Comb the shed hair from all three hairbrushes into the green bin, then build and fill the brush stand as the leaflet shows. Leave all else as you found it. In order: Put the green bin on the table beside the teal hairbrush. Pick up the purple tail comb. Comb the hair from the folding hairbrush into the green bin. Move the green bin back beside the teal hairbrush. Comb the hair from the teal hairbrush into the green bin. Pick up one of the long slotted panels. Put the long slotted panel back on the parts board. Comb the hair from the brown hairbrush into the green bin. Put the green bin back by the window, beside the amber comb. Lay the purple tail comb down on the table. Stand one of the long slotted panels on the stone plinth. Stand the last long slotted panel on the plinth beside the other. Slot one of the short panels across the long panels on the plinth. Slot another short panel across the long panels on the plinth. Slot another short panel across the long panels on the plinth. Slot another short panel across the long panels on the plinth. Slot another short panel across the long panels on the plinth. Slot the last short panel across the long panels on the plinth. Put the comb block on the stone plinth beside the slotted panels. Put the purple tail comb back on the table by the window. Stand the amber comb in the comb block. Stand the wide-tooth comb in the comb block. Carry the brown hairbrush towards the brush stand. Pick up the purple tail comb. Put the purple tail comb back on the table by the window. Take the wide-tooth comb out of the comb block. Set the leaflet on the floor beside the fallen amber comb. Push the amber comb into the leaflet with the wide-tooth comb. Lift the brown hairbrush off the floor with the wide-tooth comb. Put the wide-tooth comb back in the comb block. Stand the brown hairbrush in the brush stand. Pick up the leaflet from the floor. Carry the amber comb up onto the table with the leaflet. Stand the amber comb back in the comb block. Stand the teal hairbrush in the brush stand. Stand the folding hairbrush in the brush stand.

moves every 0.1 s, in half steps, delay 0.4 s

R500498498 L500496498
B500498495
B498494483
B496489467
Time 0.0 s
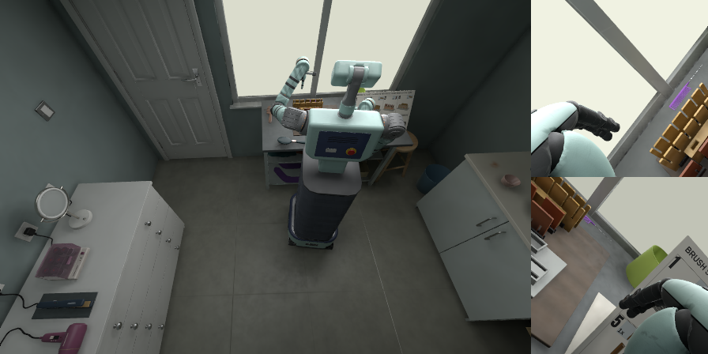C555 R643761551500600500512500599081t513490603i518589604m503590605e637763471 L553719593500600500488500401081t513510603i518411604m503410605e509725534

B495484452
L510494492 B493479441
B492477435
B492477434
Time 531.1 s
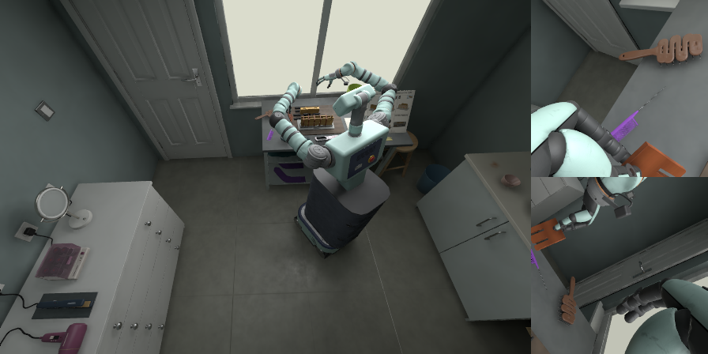C555 R591731603470592525405470497072t513497605i517581605m504582605e688718562 L532756566533594497593467481000t513469604i514456606m505462553e509709493

hold
hold
hold
hold
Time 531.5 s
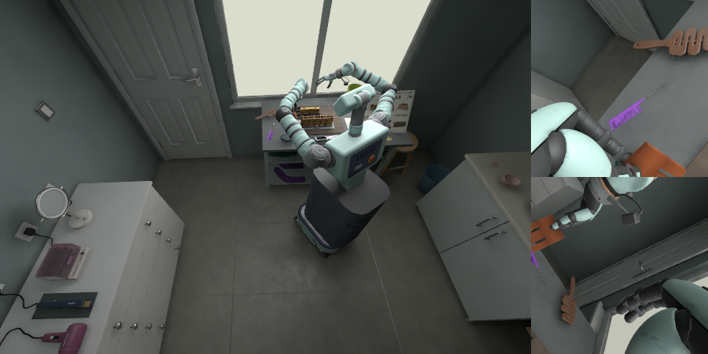C555 R591731603470592525405470497072t513497605i517581605m504582605e688719562 L539753566530595498595470496000t513469604i514456606m505462553e517705497

hold
hold
L499498495
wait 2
L499496497
B500497496
B499490483
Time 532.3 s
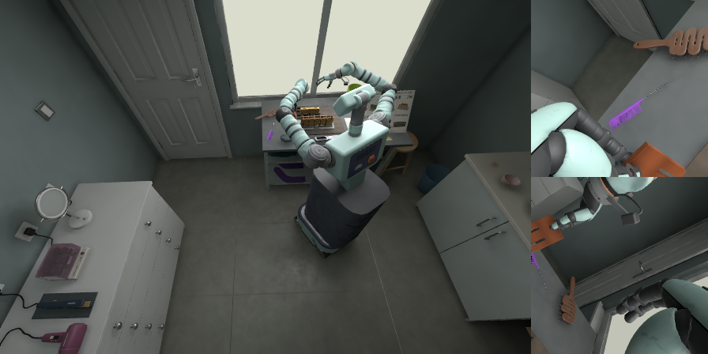C555 R591731603470592525405470497072t513497605i517581605m504582605e688719562 L539754566530595498595470496000t513469604i514456606m505462553e516705497

B498480466
B497470451
B496464441
L511496501499500502500 B496462437
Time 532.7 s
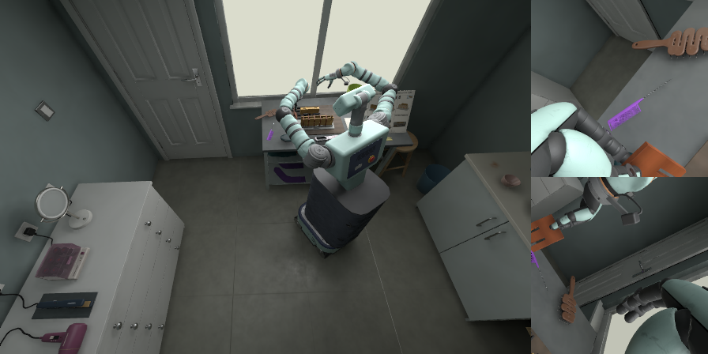C555 R592731603470592526405470497072t513497605i517581605m504582605e689719562 L539754566530595498595470495000t513469604i514456606m505462553e517705498

B496463439
B497468447
R490494493 B498476461
L489498495 B499487478
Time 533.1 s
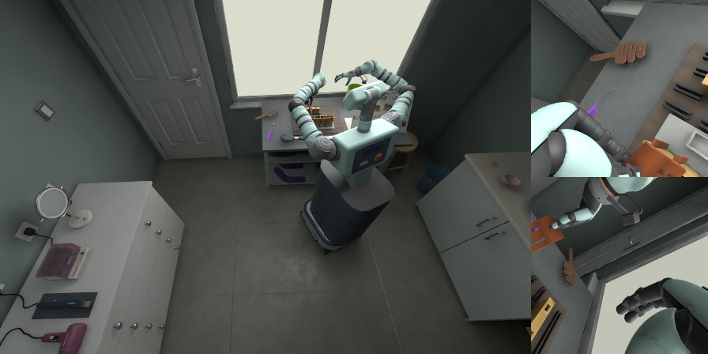C555 R631732611474592530406470513072t513497605i517581605m504582605e716718556 L573754583529595492593470480000t513469604i514456606m505462553e536705516

hold
hold
hold
hold
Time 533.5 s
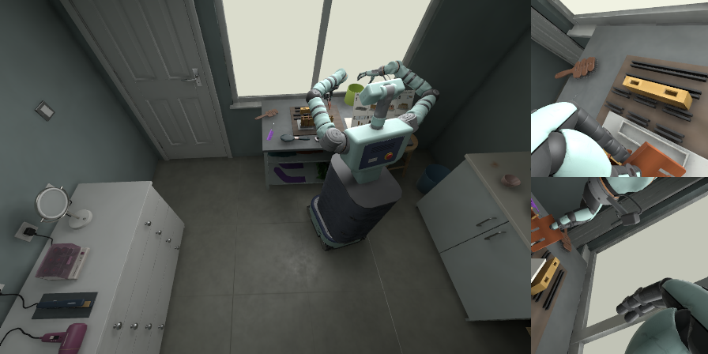C555 R667732613478592533408469526072t513497605i517581605m504582605e744718545 L605753593527596488590470467000t513469604i514456606m505462553e561705533

hold
hold
hold
hold
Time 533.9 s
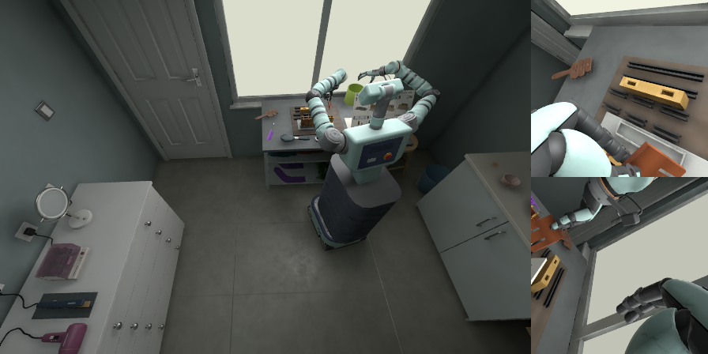C555 R666731612479592533408470526072t513497605i517581605m504582605e746719544 L604754593528595488589470467000t513469604i514456606m505462553e563705534

hold
hold
L505496487501496504500
L510494475504490509500
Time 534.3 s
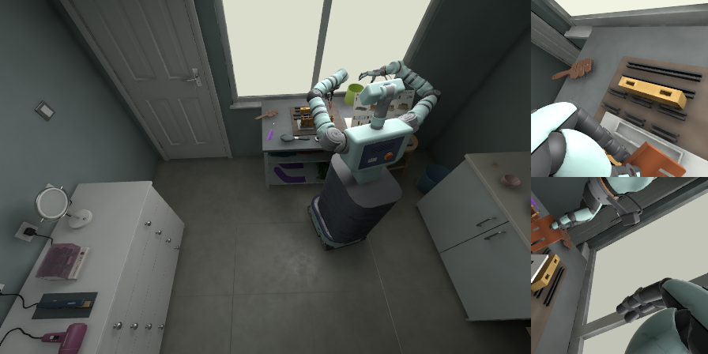C555 R667732613479592533408470526072t513497605i517581605m504582605e746719544 L605754593528595488589470467000t513469604i514456606m505462553e563705535

L517490461507482516500
L524488448505474522500
L526488446507468526500e552460497
L525488450508466528500e565454494
